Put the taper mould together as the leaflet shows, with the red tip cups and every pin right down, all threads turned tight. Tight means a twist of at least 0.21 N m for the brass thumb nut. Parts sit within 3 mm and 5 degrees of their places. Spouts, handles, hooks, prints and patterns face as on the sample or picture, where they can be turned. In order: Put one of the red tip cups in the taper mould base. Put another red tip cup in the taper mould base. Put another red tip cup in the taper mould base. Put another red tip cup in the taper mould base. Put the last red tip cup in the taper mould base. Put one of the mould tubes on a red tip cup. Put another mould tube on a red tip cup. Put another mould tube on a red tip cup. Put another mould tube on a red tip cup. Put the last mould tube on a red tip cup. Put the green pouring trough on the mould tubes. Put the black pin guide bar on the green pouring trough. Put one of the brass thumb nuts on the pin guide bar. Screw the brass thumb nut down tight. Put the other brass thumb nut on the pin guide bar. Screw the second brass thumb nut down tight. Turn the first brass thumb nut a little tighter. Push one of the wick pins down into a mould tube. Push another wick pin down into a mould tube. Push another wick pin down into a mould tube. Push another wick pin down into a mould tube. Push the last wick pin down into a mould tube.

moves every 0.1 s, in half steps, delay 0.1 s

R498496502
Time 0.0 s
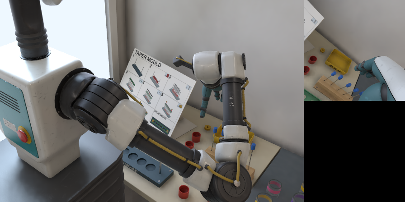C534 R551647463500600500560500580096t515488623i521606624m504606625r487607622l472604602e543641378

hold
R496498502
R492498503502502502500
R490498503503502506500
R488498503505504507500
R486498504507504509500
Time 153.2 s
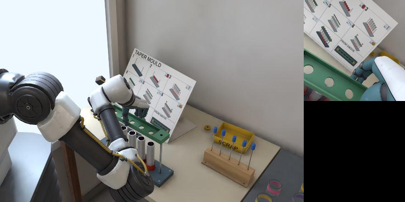C534 R485682490491600503565503576043t515517624i523576625m506576625r489543556l478542551e488664396

hold
R494496501
hold
hold
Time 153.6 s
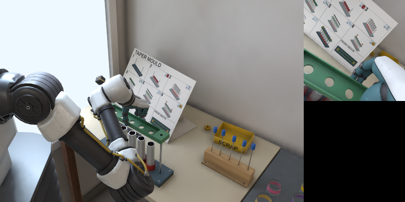C534 R485682490491600503565503576043t515517624i523576625m506576625r489543556l478542551e487665396

hold
R498496502
R498500502500498502500t501537489i499481496m500482495
R498504504
R498508502500498502500
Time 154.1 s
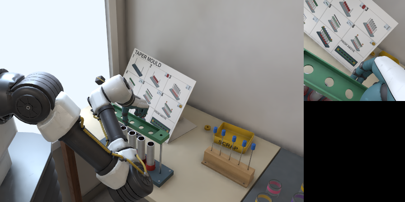C534 R485683490491600503565504576044t514518624i523576625m506576625r489543556l478542551e489663396

R496508502
R496508502t505535489i499483496
R496508502
R496508502
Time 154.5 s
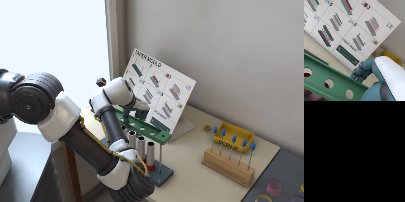C534 R485685491490599503564504576044t512518624i524576625m506577626r489543556l478542551e487664395

R496494500
R498494500
hold
Rt506535489i498483496
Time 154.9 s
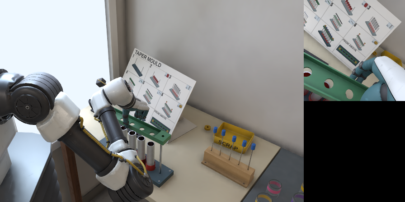C534 R485685490490599503564504576044t513517624i524576625m506577626r489543556l478542551e488664395

hold
hold
R494494501500502498500
R490492501497506494500
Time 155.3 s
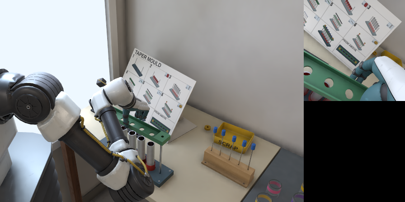C534 R485685490490599503564504576044t515517624i524576625m506576626r489543556l478542551e487664395

R486488500495510493500t504536489i498482496
R488490501495508494500
R496492504
R503496510
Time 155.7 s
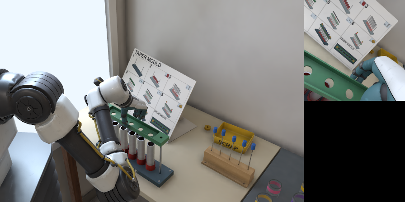C534 R484684490494600501568504573044t512518624i523576625m506577626r489543556l478542551e477672400

R505496511
R503496506
R496494498
R491496493
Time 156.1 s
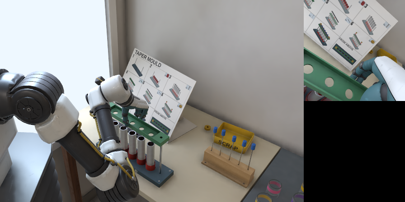C534 R485684491494600501568504573044t514517624i523576625m506577626r489543556l478542551e478671401

R489496491
R493500493502502502500
R498504498507500505500
R500506502507500509500
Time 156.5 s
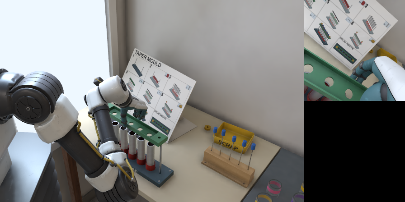C534 R484685490493600502569503573044t515517624i523576625m506576626r489543556l478542551e480670398

R500502504
R501502506
R501502508
R503504508500500500500
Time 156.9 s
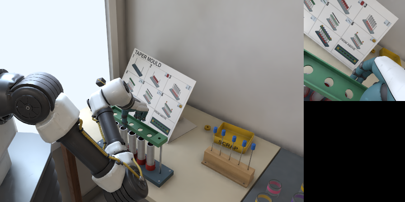C534 R485685491489599505568504573044t516517624i523576625m506576626r489543556l478542551e484667396

R500504502
R498504496
R498496502
hold
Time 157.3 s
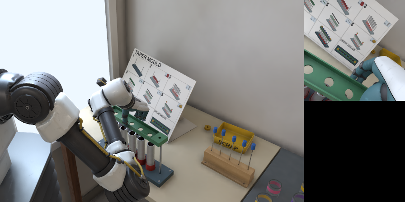C534 R485685491489599505568503573044t516517624i523576625m506576625r489543556l478542551e485666396

hold
hold
hold
hold
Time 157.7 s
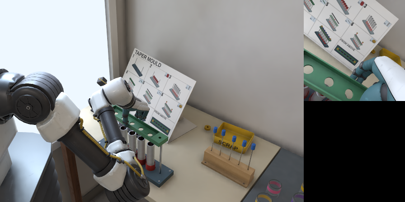C534 R485685491489599505568504573044t516517624i523576625m506576626r489543556l478542551e485666396

R496496500
R494494499498496496500
R489492495495492494500
R487490495493490493500
R492490499495492494500
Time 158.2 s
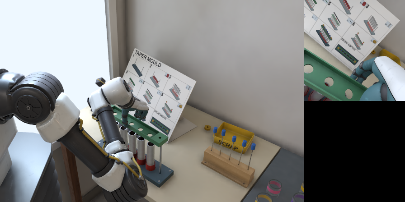C534 R484685490492600502565504576044t516517624i523576625m506576626r489543556l478542551e482668397

R498492504498496496500
R503496508
R505496509t502536489m500482494
R505496509
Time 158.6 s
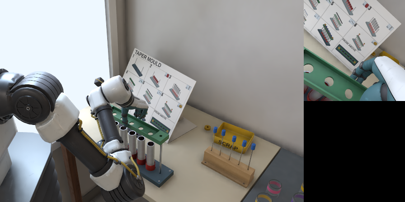C534 R485684491493600500564504577044t516517624i523576625m506576626r489543556l478542551e482668399

R500496502
R496496496
R491496491
R489496491
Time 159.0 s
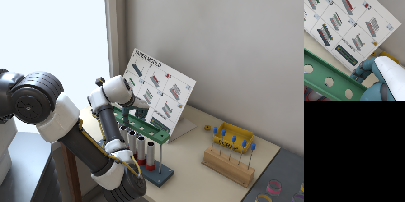C534 R485684491493600501564504577044t515517624i523576625m507576626r489543556l478542551e483668398

R491498493502500502500
R494502497505500506500
R498506500507498507500
R498504504505498507500
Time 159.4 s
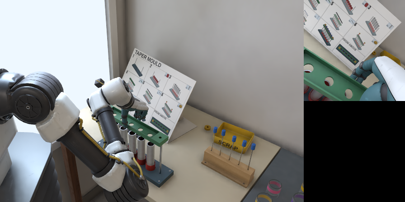C534 R485686490491600503564504577044t516517624i523576625m507576626r489543556l478542551e486665394

R501500506
R503498508
R503498508t500536489i499482496
R500496504
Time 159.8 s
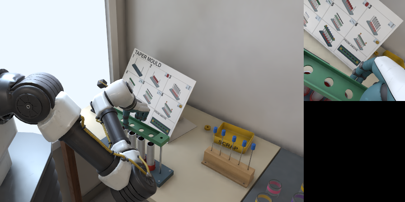C534 R485686491489599504564504577044t516517624i523576625m507576625r489543556l478542551e490662394

R494496499
R491496495
R491498495
R494498501
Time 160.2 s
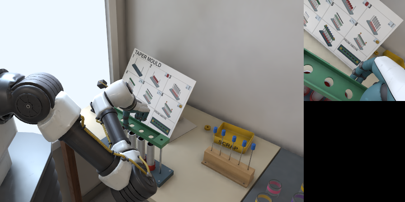C534 R485686490489599504564504577044t515517624i524576625m507576626r489543556l478542551e489662393

R496500504500500498500
R499500506
hold
hold
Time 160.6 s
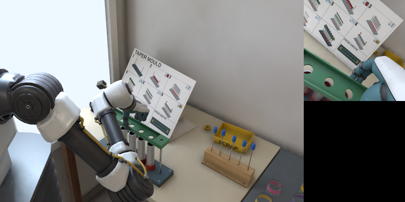C534 R485687490489599504564504577044t515517624i524576625m507576626r489543556l478542551e487664394

R496498502
R496496502498500498500
R492492501495502494500t503535490i499483497
R492490501
R494492505
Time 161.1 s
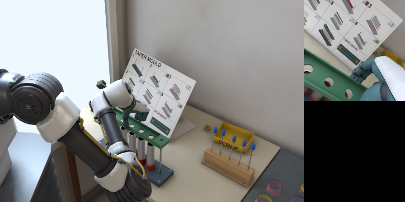C534 R485687490491600502565504576044t514517624i524576625m507576626r489543556l478542551e483668396

R501492508
R505494509
R503494508t503534490i498484496m499483494
R498496502
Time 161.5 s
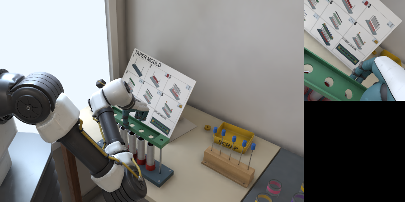C534 R486686491491600502565504576044t516517624i524576626m507576626r489543556l478542551e484667397

R494496497
R491496493t502536490m499483494
R491498493
R496500498
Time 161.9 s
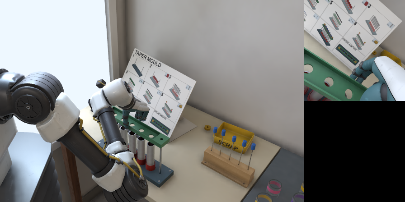C534 R485686490492600502565504576044t515517624i524576625m506576625r489543556l478542551e484667396

R498502504500500502500
hold
hold
hold
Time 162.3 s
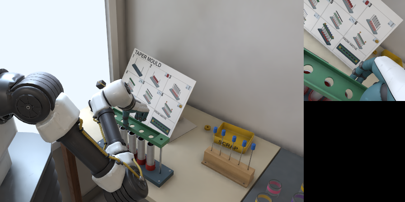C534 R485687491491600502565504576044t515517625i524576625m506576625r489543556l478542551e484667395

hold
R496500500
R496502500500502498500
R494504499
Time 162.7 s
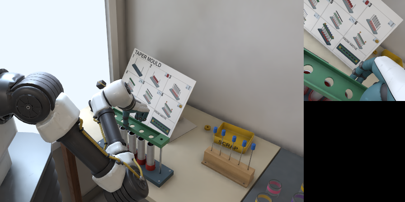C534 R485688491491600502565504576044t515517625i524576625m506576625r489543556l478542551e483667395

R494500501
R496500502
R500500504
R502500504
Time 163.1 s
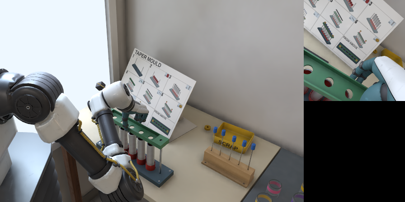C534 R485689491491600502565504576044t515517625i524576625m506576625r489543556l478542551e481669396

R500500500
R498502496
R496500496t503536489i498483497m499482494
R496500500
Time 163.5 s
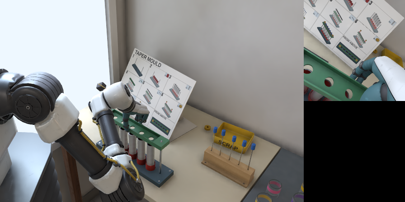C534 R485690490491600502565504575044t515517625i524576625m506576625r489543556l478542551e482668395

R496500502
R496502502
R496506502
R496508502
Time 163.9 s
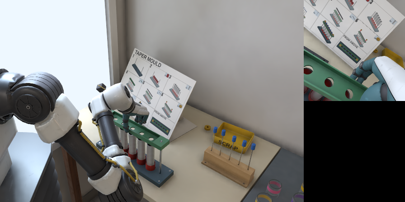C534 R485691490491600502565504576044t515517625i523576626m505576625r489543556l478542551e480669395

R496508500
R496508500
R498508500
R498508500
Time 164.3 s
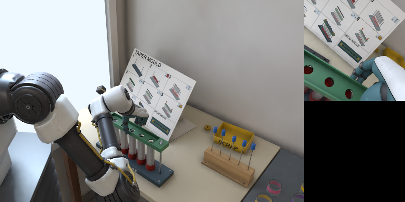C534 R485693491491600502565504576044t515517625i523576626m505576625r489543556l478542551e478671394

R498508500
R496508500
hold
hold
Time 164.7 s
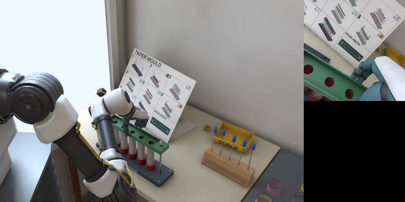C534 R485695491491600503565504576044t515517625i523576626m505576625r489543556l478542551e477671394

R498498500
hold
R498500500t503529492i499486497m500485495
R498498500t501511498i500495499m500494498
Rt500499500i500501500m500501500
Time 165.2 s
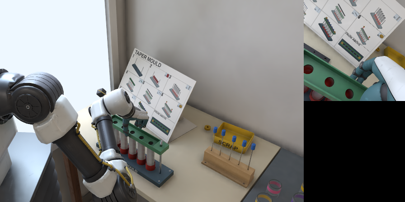C534 R485695491491600503565504576045t515517625i523576625m506576625r489543556l478542551e477671394

R498496502t500497500i500503500m500503500
R496494502t500496500i500505500m500505500
R496484502t500490500i500511500m500511500r500498503l500499501
R496472500t500492500i500506500m500507500r500498506l501498505
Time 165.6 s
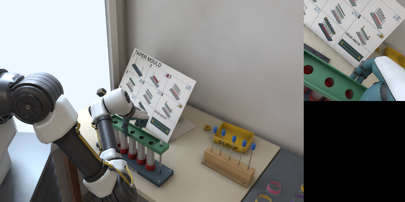C534 R485695491491600502565504575057t515511625i523583626m506583625r490542556l478542551e477671394

R498460500t500496500m500503500r500499504l501499504
R498458500t500501500r500501505l501499506
R498468502m501499500r500500505
Rl501499503
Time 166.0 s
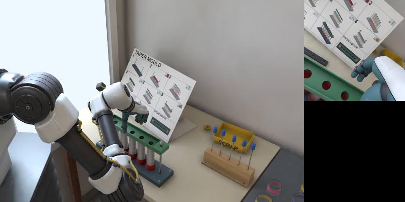C534 R485688490491600503566504575063t515508625i523586625m506586625r490541563l479540558e482668396

Rl500500501
Rr500500501l500500501
hold
Rm500499500
Rt500496500i498505501m499490498
Rt501489500i496513500m498470482
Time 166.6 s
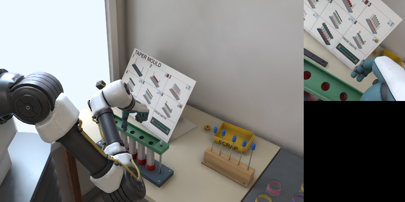C534 R485688491491600503565504575062t514507625i523587626m506583625r490541566l478539559e482668396

Rt501483499i494514499m499463464
Rt501484498i494514497m501473458
Ri496508498m501488473
Rt500496499
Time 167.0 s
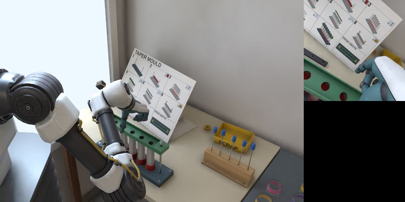C534 R485688491491600502565504575071t516489623i516605624m506545581r490541566l478539559e482668396

Rm500499493
hold
hold
hold
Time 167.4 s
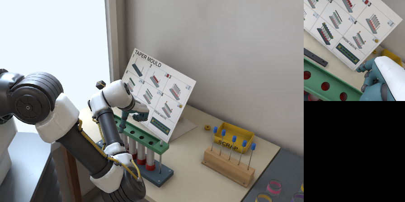C534 R485688491491600502565504575072t515487623i515606624m506544574r490541566l478539559e482668396

hold
R499494526t500515502i500485502
R500490554t500517500i500482499
R502490586500500498500t500515497i500485495
R502496606500500496500t499510492i500487484
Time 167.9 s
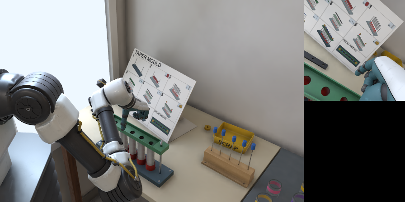C534 R486687497491600503565504576049t516502624i515589624m506544574r490541566l478539559e475673407

R497512617500500496500t500512484i500489485
R489526618500500496500t501510486i501490490
R478540611499500494500t501511491i501497497
R468548606499500494500t500503497i501496499
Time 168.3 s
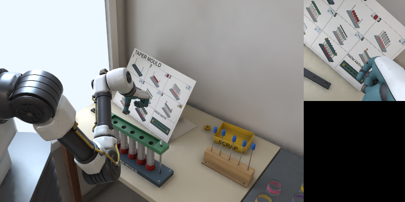C534 R485690518493600501565503576028t516516608i516575608m506544574r490541566l478539559e458675430

R451554598t500505499
R440556589502500496500t500502499i500496499m500500499
R436564578501500494500i500499500m501500500
R439576567t500502499i500496499m500500499l501500499
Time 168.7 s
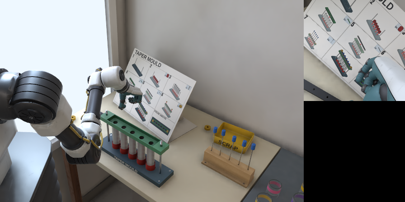C534 R476701537496600501565502576021t516522606i517571607m506544574r490541566l478539559e443672444

R444592555500500496500t500501500i500500501m500500501l501500500
R451600544502500496500i500501500
R460598535
R465586528502502498500t500499500i500501500
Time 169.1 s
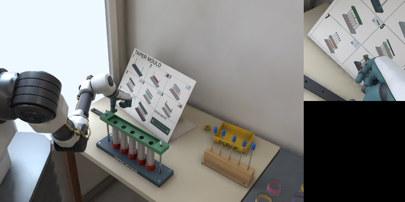C534 R466718548499600500565501576019t516523606i517571608m506544575r490541566l479539559e435668451

R476564521502502498500
R479544512
R491522505
hold
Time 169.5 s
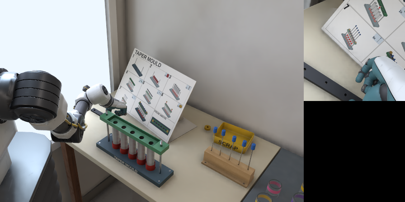C534 R461730552500600500565500576020t516522606i517572608m506544575r490541566l479539559e433664456

hold
hold
hold
hold
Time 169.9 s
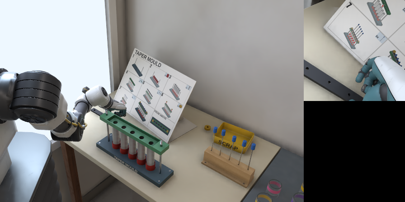C534 R461731552500600501565500576020t516522606i517572608m506544575r490541566l479539559e434664456

hold
R502496496
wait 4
R498500498
R496504496500498498500
